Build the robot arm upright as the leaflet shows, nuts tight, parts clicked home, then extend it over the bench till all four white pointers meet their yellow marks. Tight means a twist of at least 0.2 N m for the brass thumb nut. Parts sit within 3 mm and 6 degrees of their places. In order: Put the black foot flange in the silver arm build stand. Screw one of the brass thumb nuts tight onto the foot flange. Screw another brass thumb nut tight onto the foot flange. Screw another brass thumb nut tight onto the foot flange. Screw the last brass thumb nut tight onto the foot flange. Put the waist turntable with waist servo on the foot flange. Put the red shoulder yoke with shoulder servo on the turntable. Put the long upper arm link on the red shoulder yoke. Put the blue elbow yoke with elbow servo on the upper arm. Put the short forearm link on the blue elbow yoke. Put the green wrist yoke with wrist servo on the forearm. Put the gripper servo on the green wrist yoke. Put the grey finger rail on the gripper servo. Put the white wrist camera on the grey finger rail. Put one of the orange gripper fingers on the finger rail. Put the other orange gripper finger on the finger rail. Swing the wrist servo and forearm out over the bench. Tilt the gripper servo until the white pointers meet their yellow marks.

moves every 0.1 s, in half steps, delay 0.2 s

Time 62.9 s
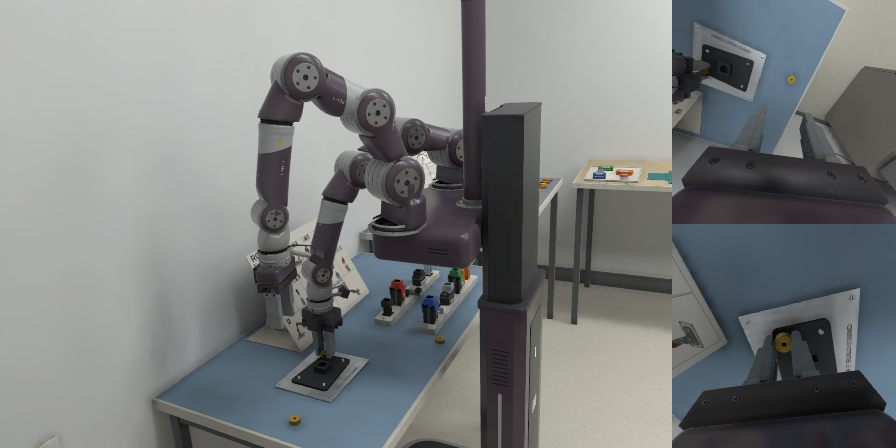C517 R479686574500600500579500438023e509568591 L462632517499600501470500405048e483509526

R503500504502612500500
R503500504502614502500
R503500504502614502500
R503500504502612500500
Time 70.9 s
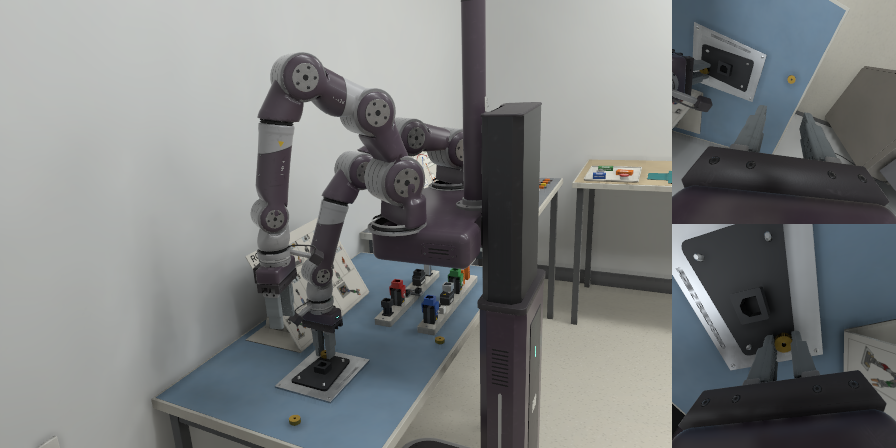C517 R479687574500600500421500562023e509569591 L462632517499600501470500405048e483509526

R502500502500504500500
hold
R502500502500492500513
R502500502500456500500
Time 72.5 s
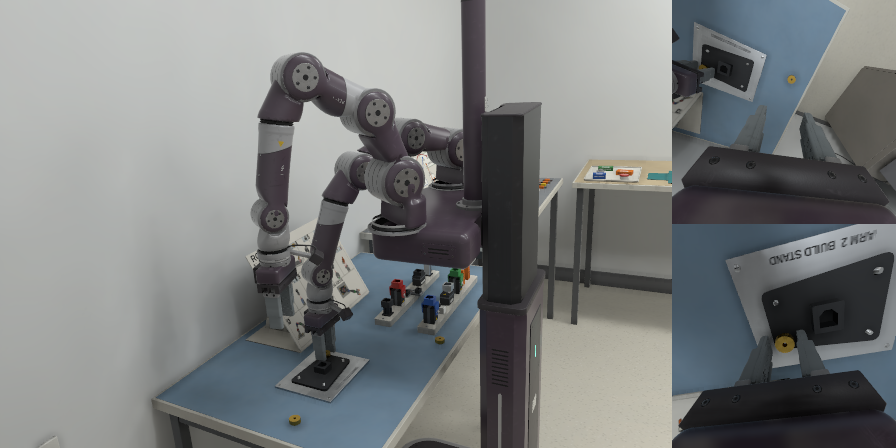C517 R479687574500600500457500410036e509569591 L462632517499600501470500405048e483509526

R502498502500394498500
R502500502500396500500
R502498502500394500500
R502498500500392500500
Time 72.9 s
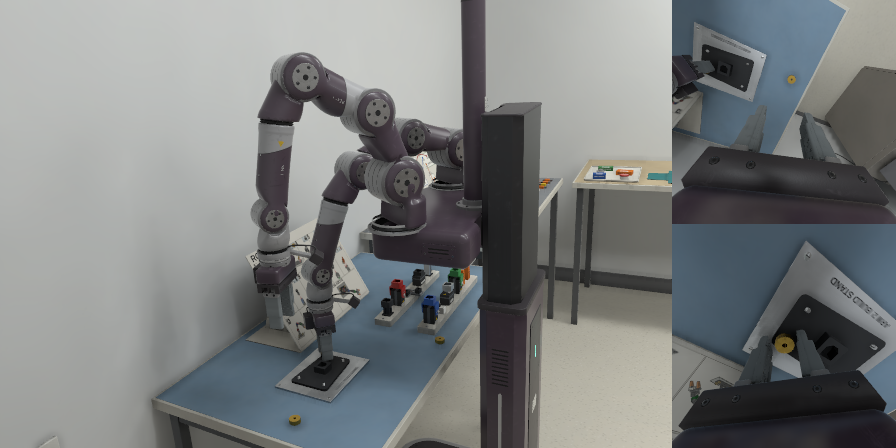C517 R479687574500600500533500406036e509569591 L462632517499600501470500405048e483509526

R500498500498394500500
R502498502498394500500
R502498502500394500500
R502498500500394500500
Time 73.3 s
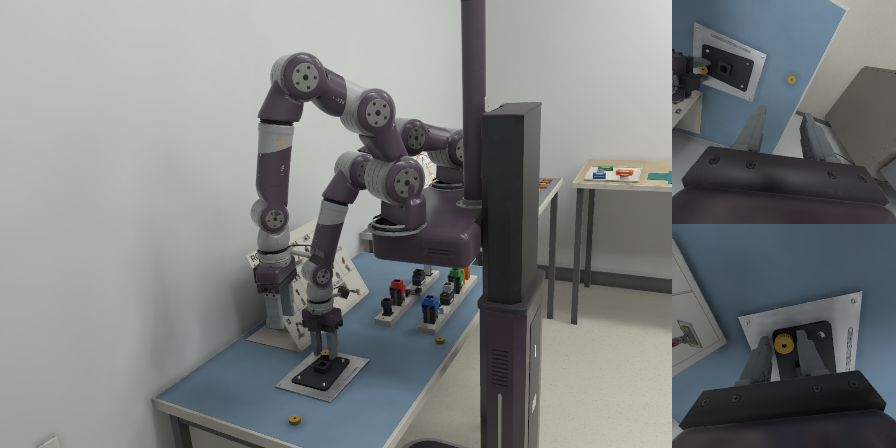C517 R479687574500600500586500449036e509569591 L462632517499600501470500405048e483509526

R502500500500394500500
R502498502500396500500
R502498502500396500500
R500498500498394500500
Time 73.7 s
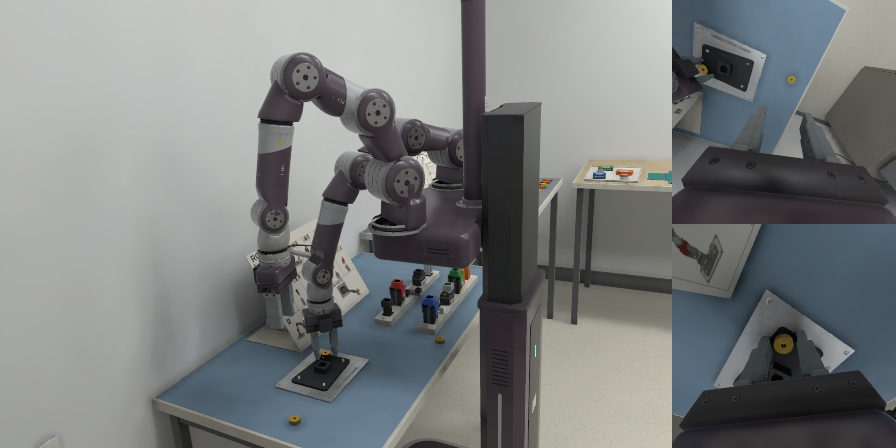C517 R479687574500600500594500535036e509569591 L462632517499600501470500405048e483509526

R502498500498394500500
R502498502500396500500
R502498502500400500500
R502498502500438500500
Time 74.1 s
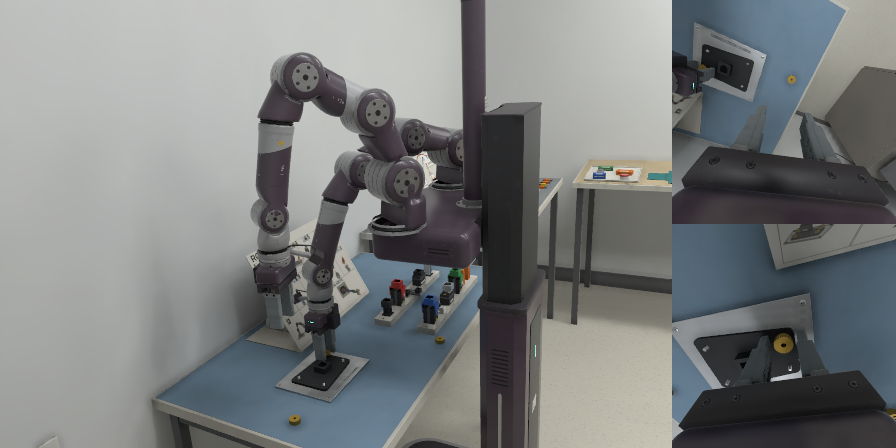C517 R479687574500600500542500591036e509569591 L462632517499600501470500405048e483509526

hold
hold
R500500500500500500500
hold
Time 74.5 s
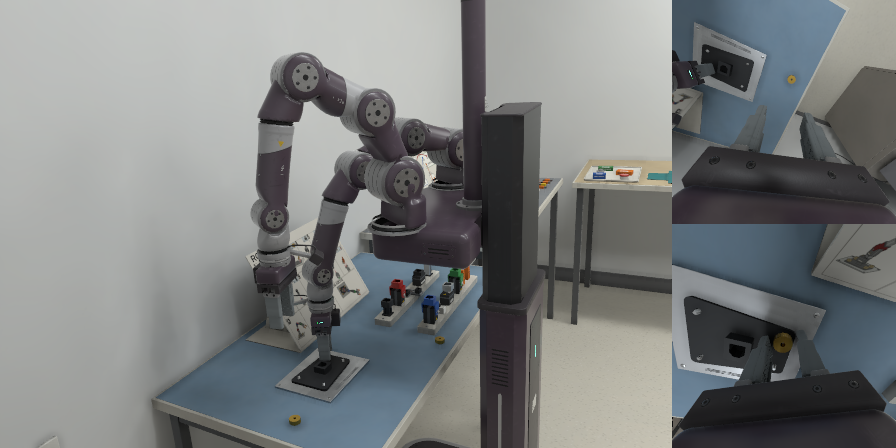C517 R479687574500600500506500600036e509569591 L462632517499600501470500405048e483509526

hold
R502496500500548500471
R502498502500594500500
R502498502500612502500
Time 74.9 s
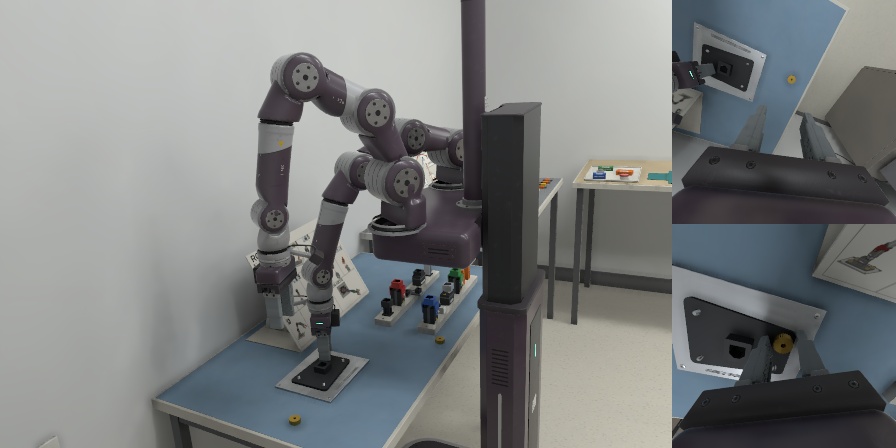C517 R479687574500600500509500600036e509569591 L462632517499600501470500405048e483509526

R502498502500612502500
R502498502500612500500
R502498502500614500500
R502498502502614500500
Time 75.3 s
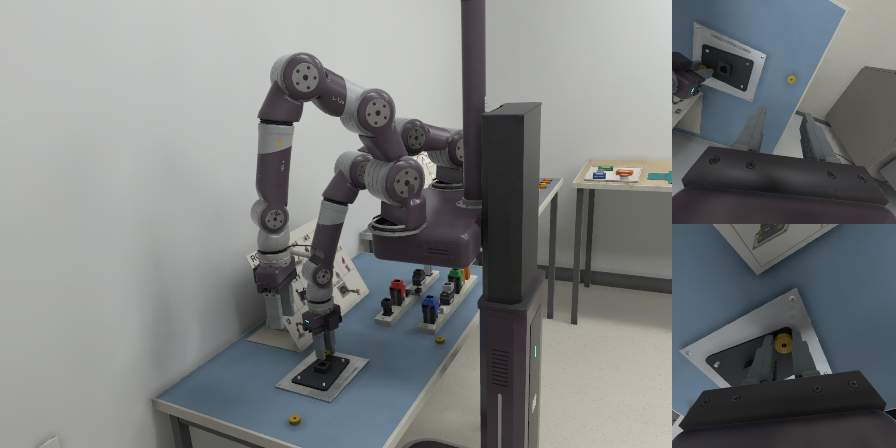C517 R479687574500600500579500562024e509569591 L462632517499600501470500405048e483509526

R502498502502612500500
R502498502500612500500
R502498502500614502500
R502498502500612500500
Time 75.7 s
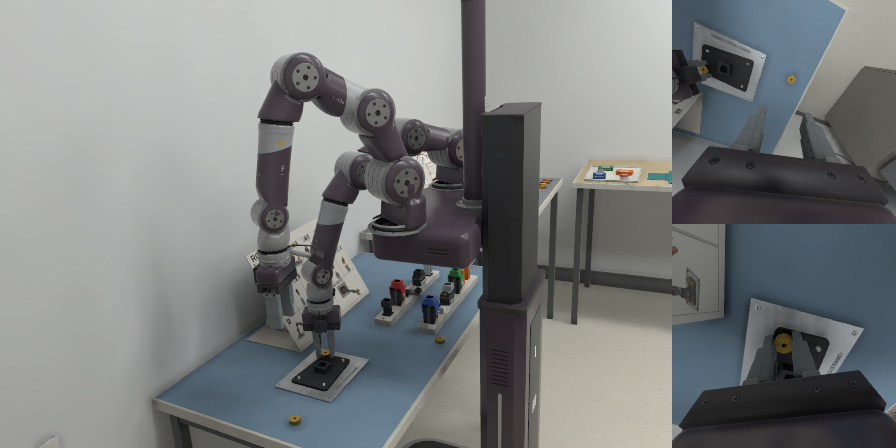C517 R479687574500600500598500482024e509569591 L462632517499600501470500405048e483509526

R502498502500612500500
R502498502502614500500
R500498502502614500500
R500498502500612502500
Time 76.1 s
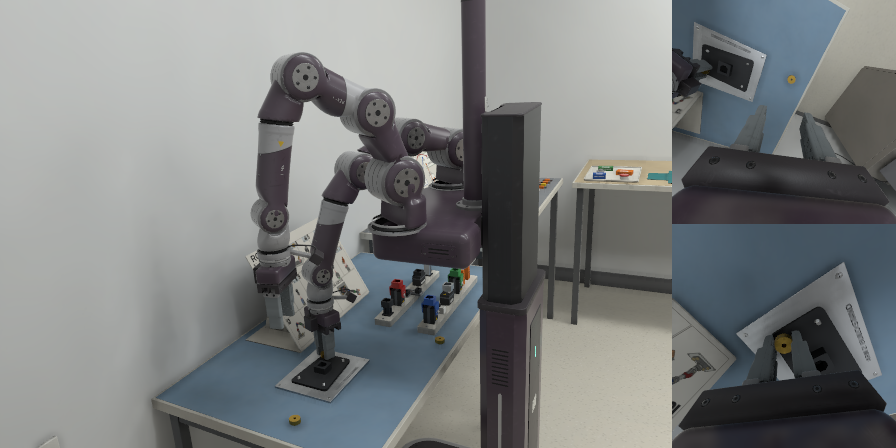C517 R479687574500600500552500415024e509569591 L462632517499600501470500405048e483509526

R500498502500614502500
R500498502500614502500
R501498504502616500500
R503498504502614500500
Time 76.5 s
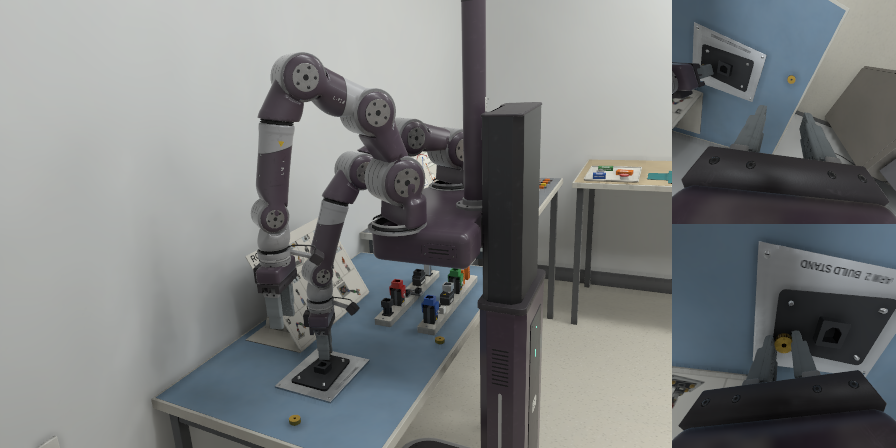C517 R479687574500600500473500404025e509569591 L463632517499600501470500405048e483509526

R504498501502614502500
R504498501500614502500
R502498502500614500500
R502498502500614500500
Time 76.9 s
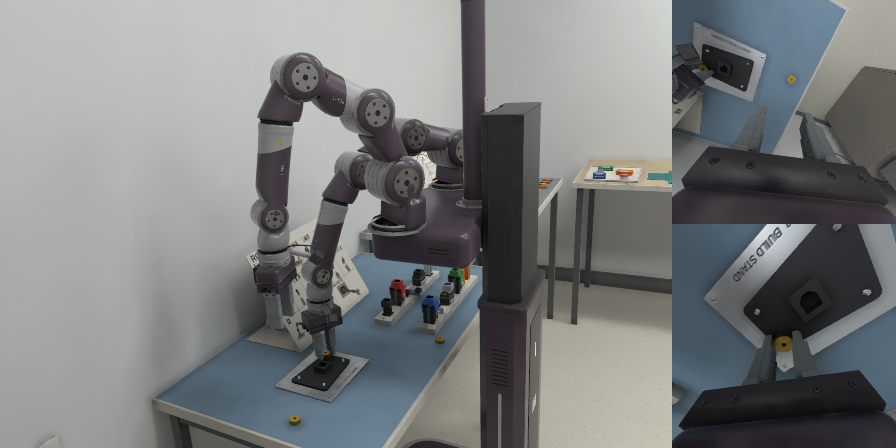C517 R479687574500600500410500456026e509569591 L462632517499600501470500405048e483509526

R502498502502606500500
R502498500502568500500
hold
hold
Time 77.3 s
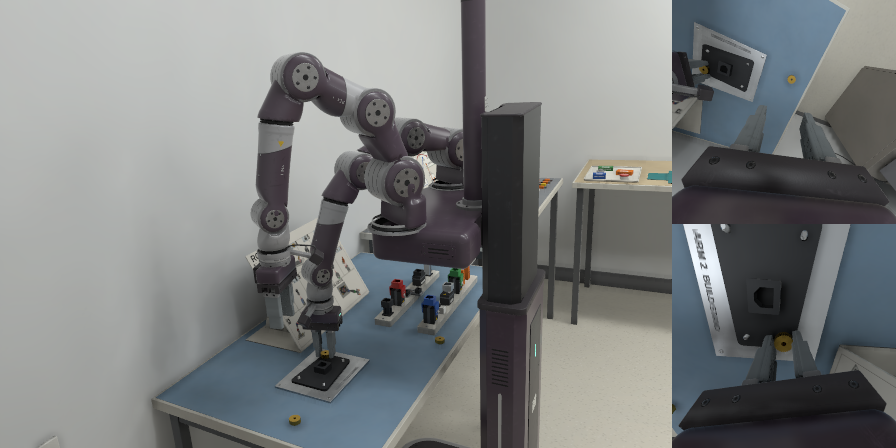C517 R479687574500600500405500532025e509569591 L462632517499600501470500405048e483509526

hold
R502498500498514502500
R502498500500526502500
R502498502500522500500
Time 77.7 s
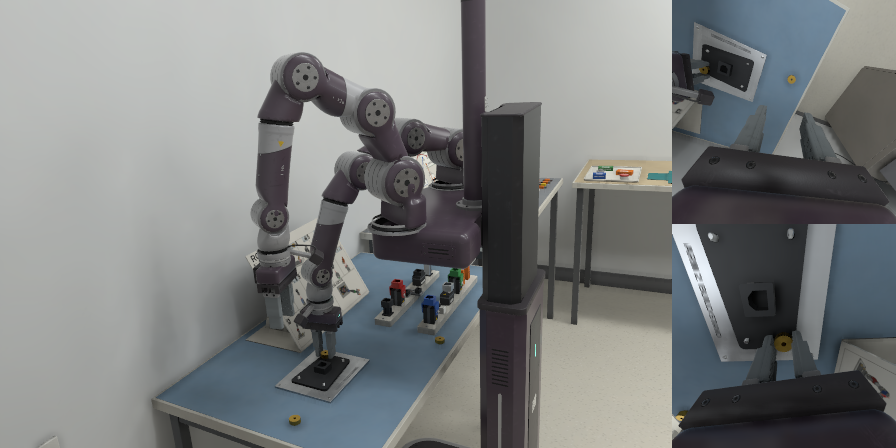C517 R479687574500600500407500537025e509569591 L462632517499600501470500405048e483509526

hold
hold
hold
hold
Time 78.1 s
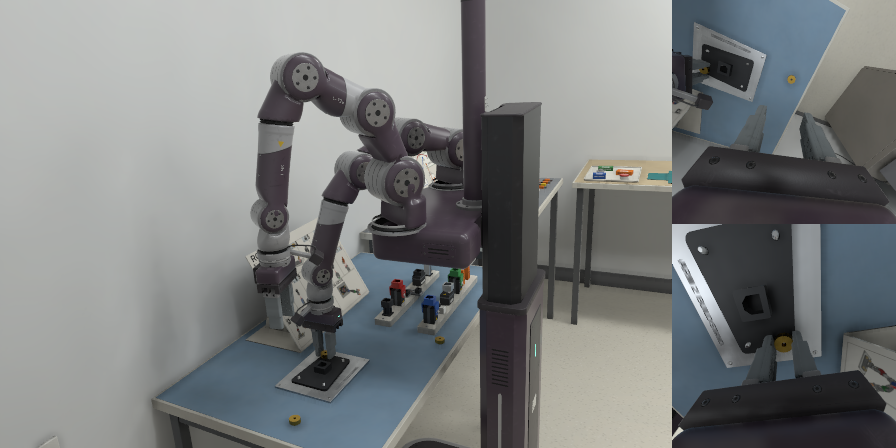C517 R479687574500600500412500547025e509569591 L462632517499600501470500405048e483509526

hold
hold
hold
R503498504500500500523
hold
R502498502
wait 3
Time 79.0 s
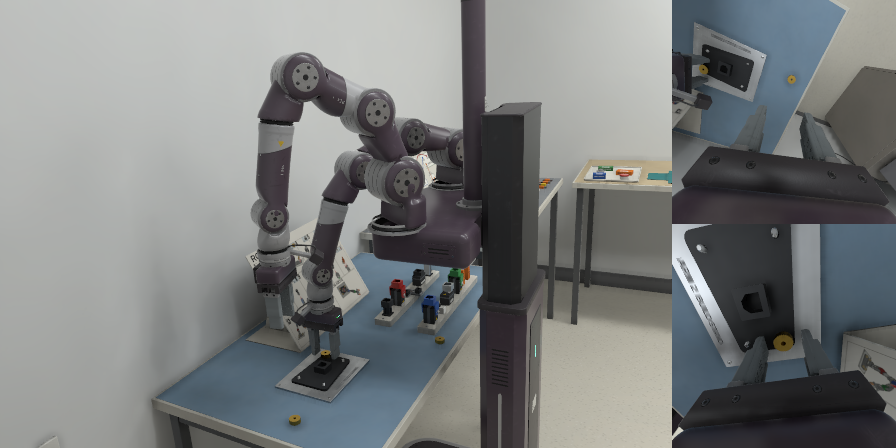C517 R479687575500600500412500547048e509569591 L462632517499600501470500405048e483509526

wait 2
Re491496494
R502492500
R502478500
R505458507500496500500
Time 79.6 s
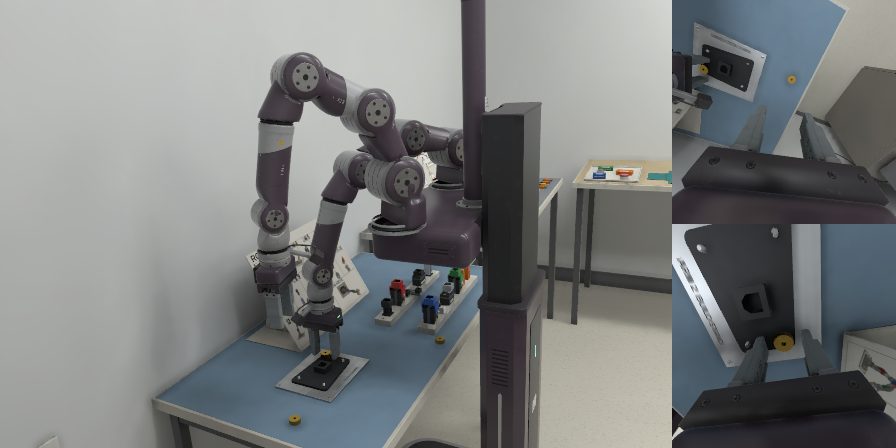C517 R479687575500600500412500547048e508569591 L462632517499600501470500405048e483509526

R514438520500486500500
R524432538500476500500
R541442563500470500500
R551454584500466498500
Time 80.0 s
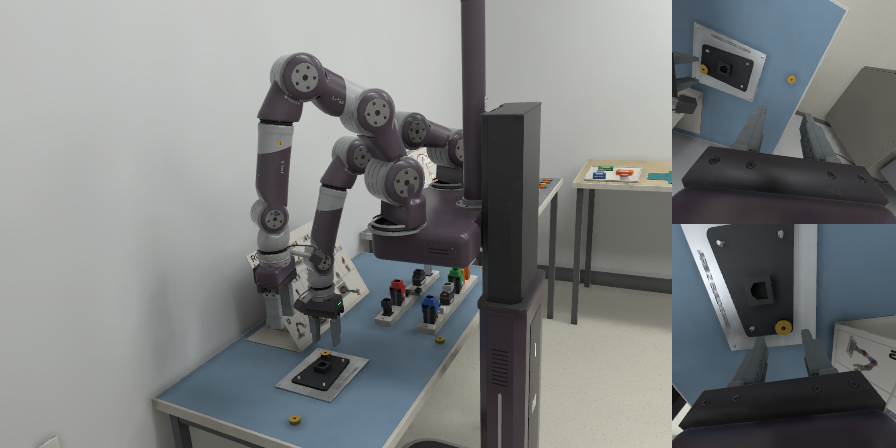C517 R481677577500600500409500541048e508559591 L462632517500600501470500405048e483509526

R555466593502464498500
R556476597502466500500
R556480601502464500500
R554484602500464498500
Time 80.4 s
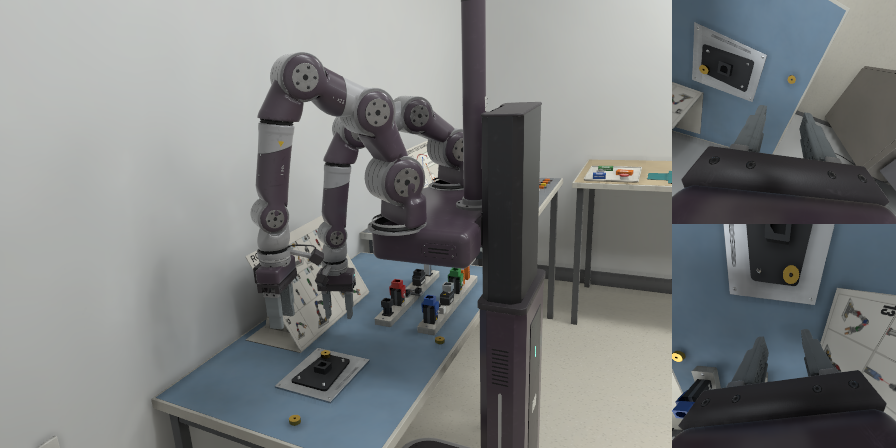C517 R491668595499600500402500518048e509545600 L462632517500600501470500405048e483509526

R552486600500464498500
R550488602500464498500
R546490603502466498500
R547490605502464500500
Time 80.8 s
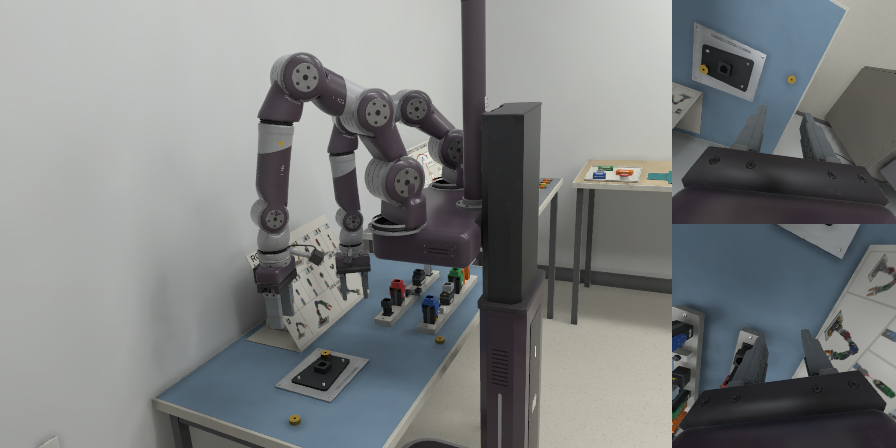C517 R502665616499600499400499492048e508539615 L462632517500600501470501405048e483509526

R544490603502464500500
R541492606502464500500
R535494609502466500500
R533496610502466498500
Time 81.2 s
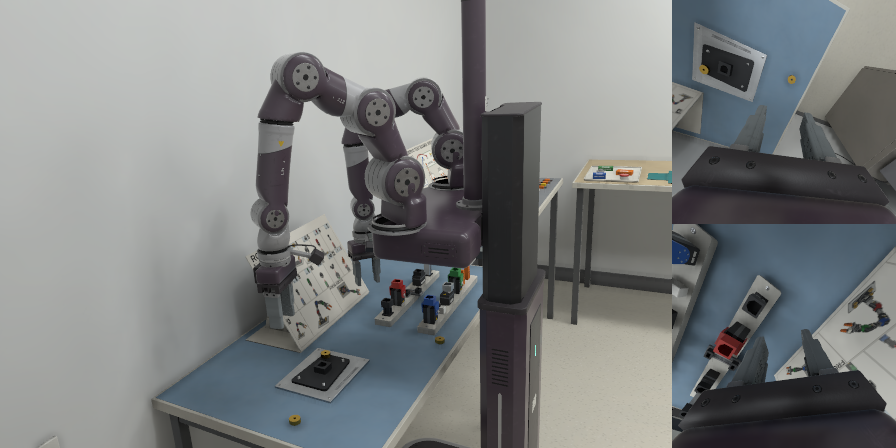C517 R512664638499600499406499466048e518537635 L463632517499600501470501405048e483509525

R532496610502464498500
R528496613502464500500
R522498616502464502500
R514500615504464499500
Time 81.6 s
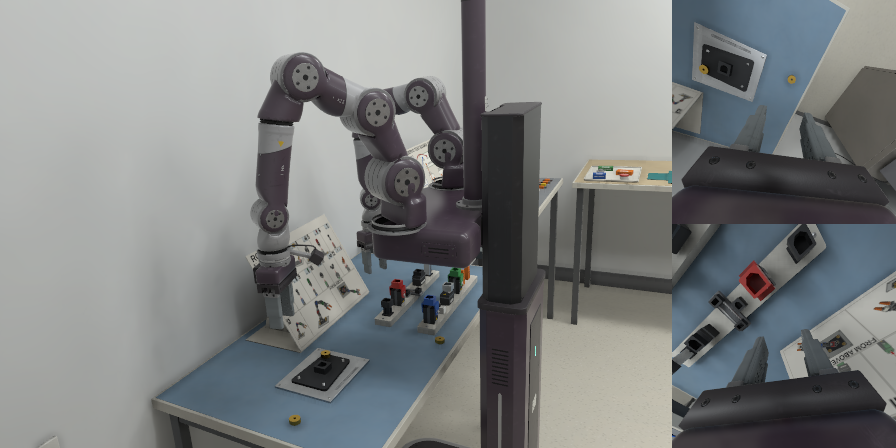C517 R519663661500600499417499444048e525537655 L462632517499600501470501405048e483509525

R504504615504464499500
R492508616502466500500e514516571
R473512613502466500500e517528544 Le500502502
R446514608500460500500
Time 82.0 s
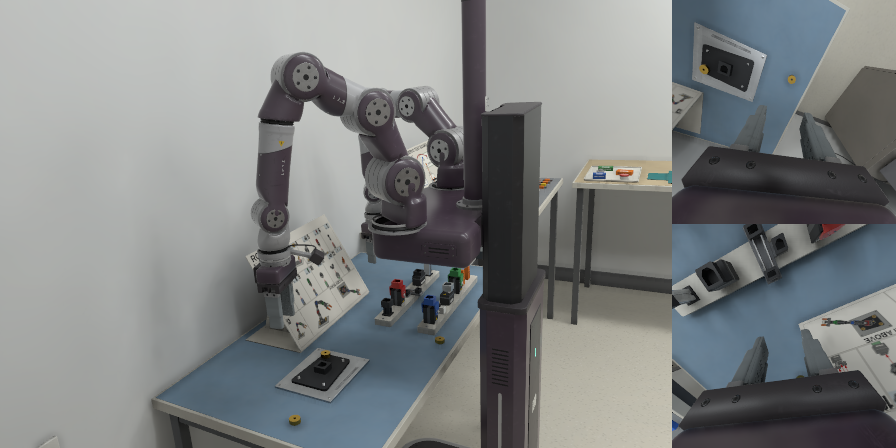C517 R522664684500600499434499424048e528537676 L462632517499600501470500405048e483509525

R418520593498458502500
R415530563500464502500
R411534544502466502500
R420532528502472502500
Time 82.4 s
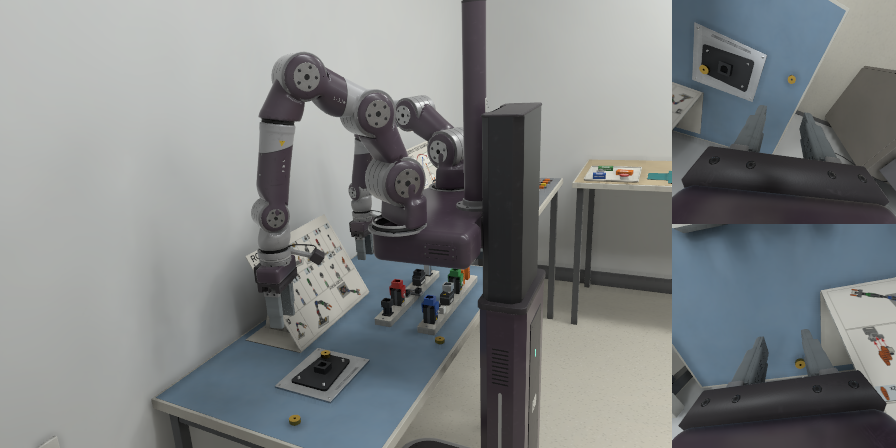C517 R510668704500600499456499410048e528545684 L463632517499600501470500405048e483509526

R444524517502480502500
R467514508502488502500
hold
R496500501
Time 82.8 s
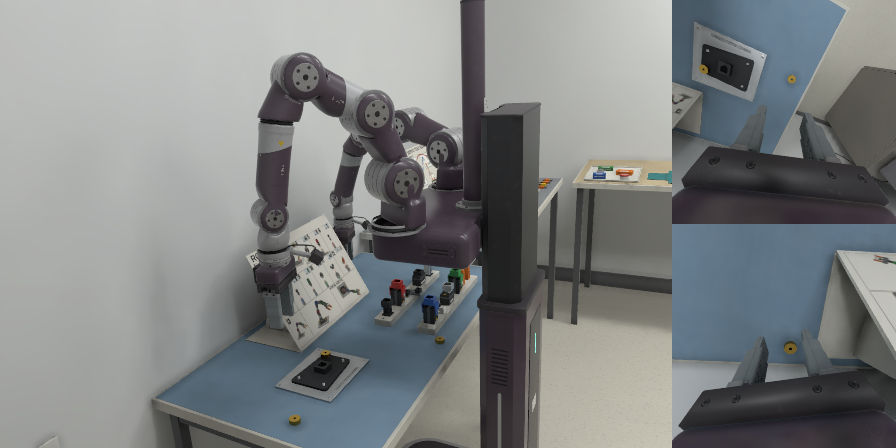C517 R495674709501600500473500404048e522558683 L462632517499600501470500405048e483509526

hold
hold
hold
hold
hold
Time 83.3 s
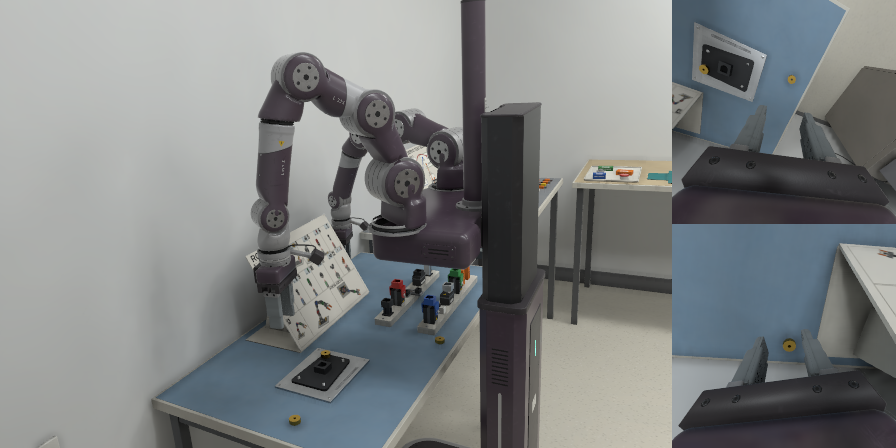C517 R494675709500600500474500403048e521559683 L462632517499600501470500405048e483509526

hold
hold
R502500498
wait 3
R492504502
R480514504
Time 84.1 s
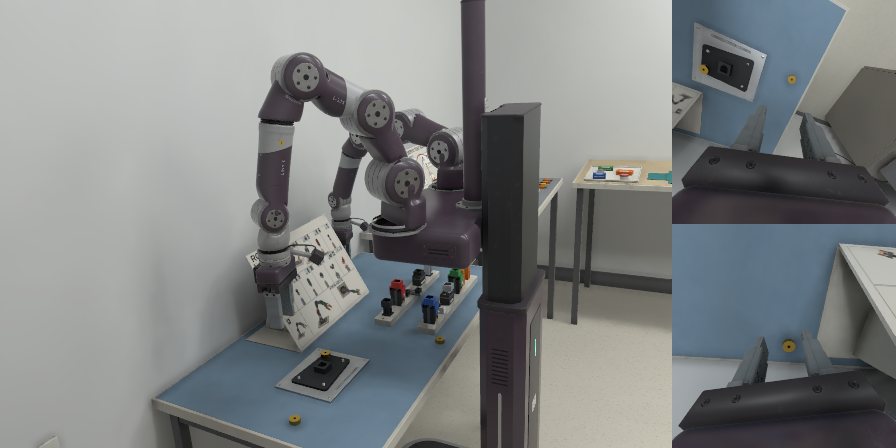C517 R494675709500600500474500403048e521559682 L462632517499600501470500405048e483509526

R467526506
R459536508
R463548507
R474552505
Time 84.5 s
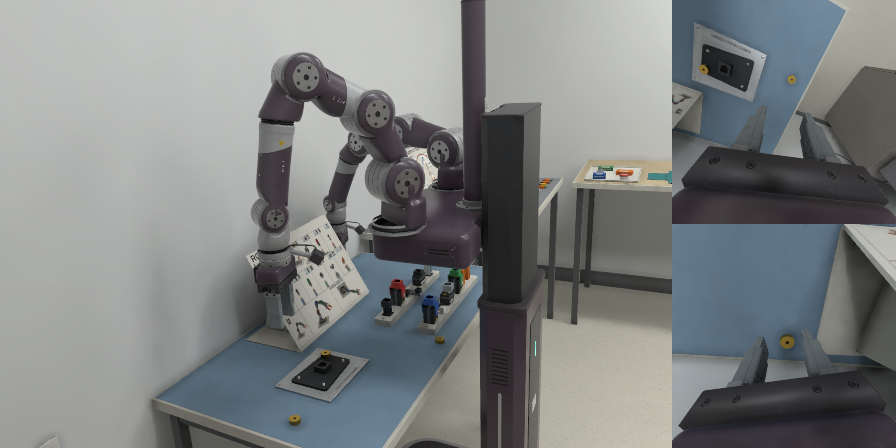C517 R489679710500600500474500403048e519564682 L462632517499600501470500405048e483509526

R486544503
R496532501
R502516500
R502504500
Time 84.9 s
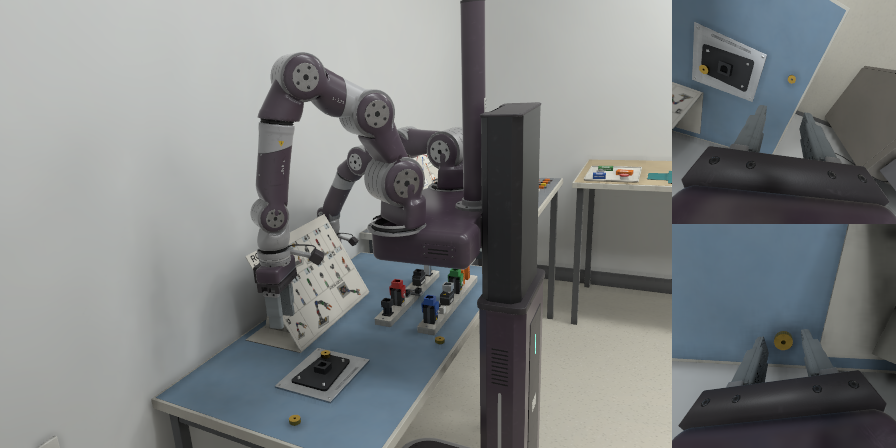C517 R484689711501600500474500403048e517579680 L462632517499600501470500405048e483509526

hold
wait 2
R502498502500498500460
R502498502500498500460
R502498500500500500476
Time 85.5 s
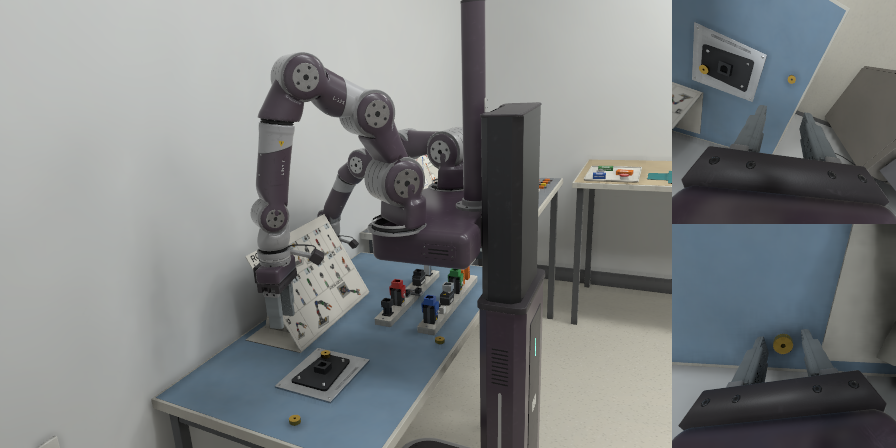C517 R484691711500600500474500403048e518581680 L462632517499600501470500405048e483509526

hold
hold
hold
R504488499500498500500
R510474498500494500500
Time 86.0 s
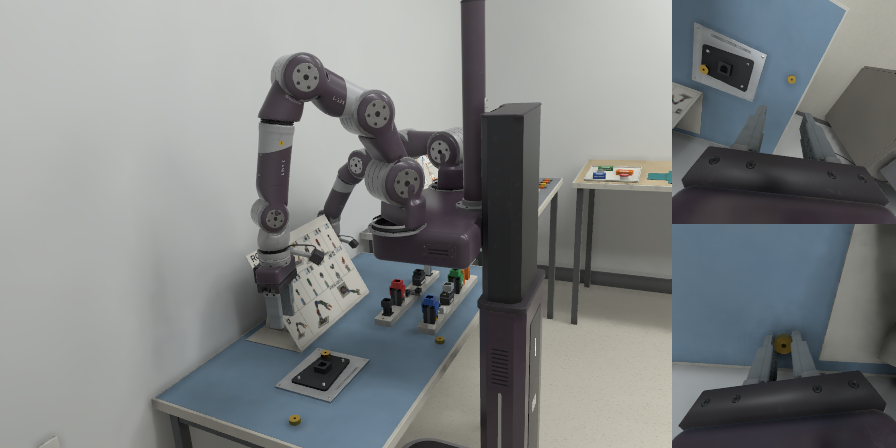C517 R484691711500600500475500403023e518581680 L462632517499600501470500405048e483509526

R533462494500476500500
R562456484498456500500
R583450476498442500500
R594448470500436498500
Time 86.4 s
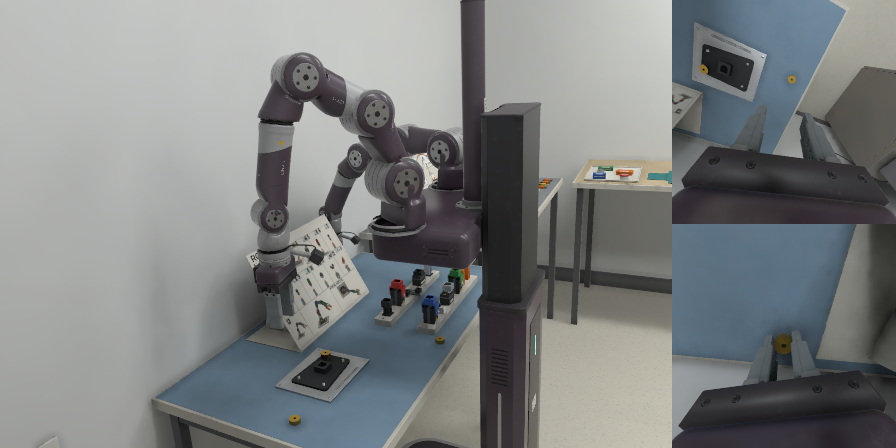C517 R485687711500600501479501402023e518574681 L462632517499600500470500405048e483509526

R594452457500432498500
R589454444498430498500
R577458426498430498500
R561464415500432498500
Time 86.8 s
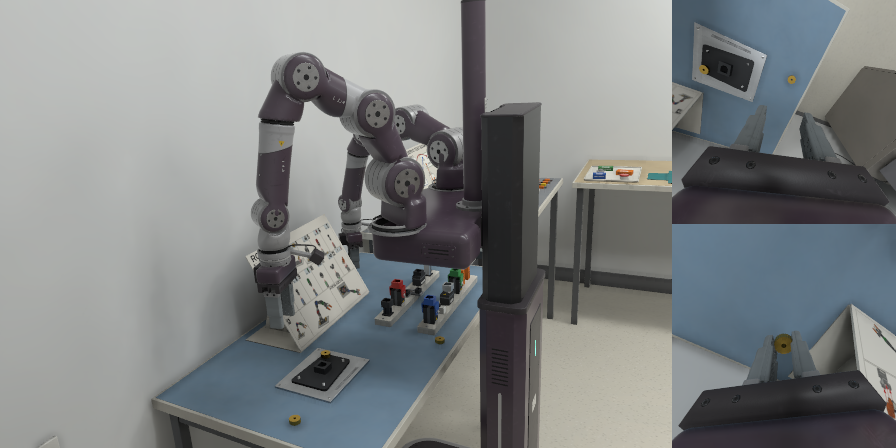C517 R504676705499600501527501404023e524555683 L463632517499600501470500405048e483509526

R544470400500430498500
R526474393498430498500e473464456 Le502500500
R511480388498430498500e461474444
R503484387500432498500e452482432 Le500500500
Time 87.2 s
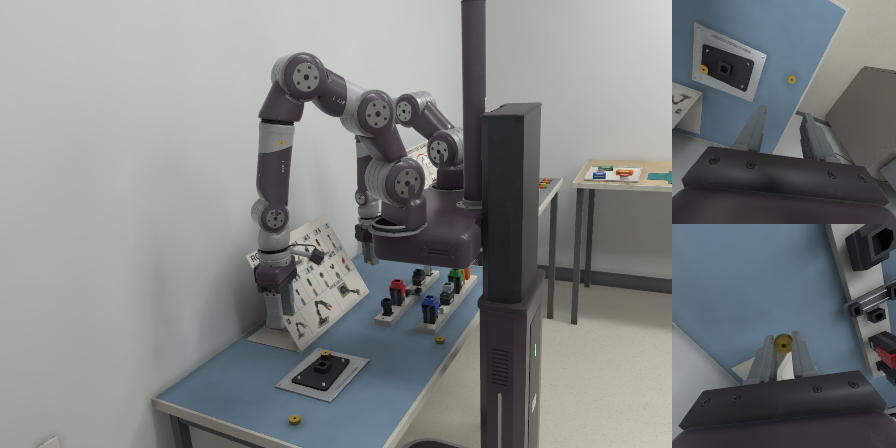C517 R517668687499600501571501429023e526543678 L463632517499600500470500405048e483509526

R494490387500432500500
R485492389498430500500
R479494390496430501500
R477494392496432501500
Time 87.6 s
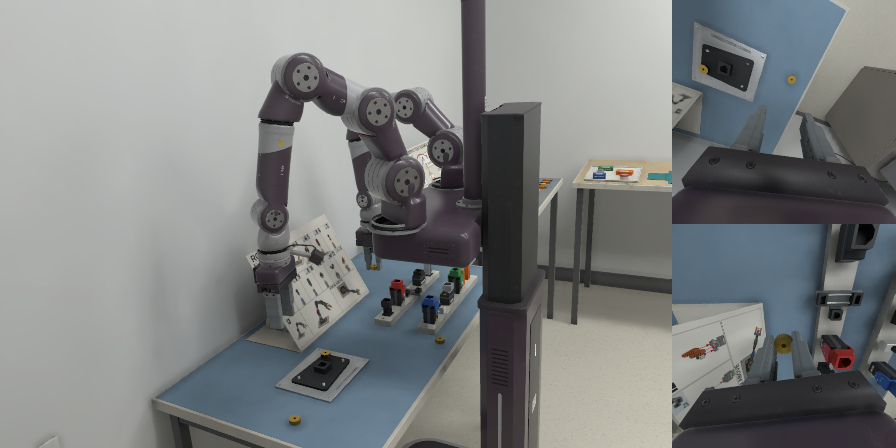C517 R517665663500600501596500473023e517538663 L462632517499600500470500405048e483509526

R473498391498432500500
R469500392498432500500
R467502392498430500500
R465502395496430501500
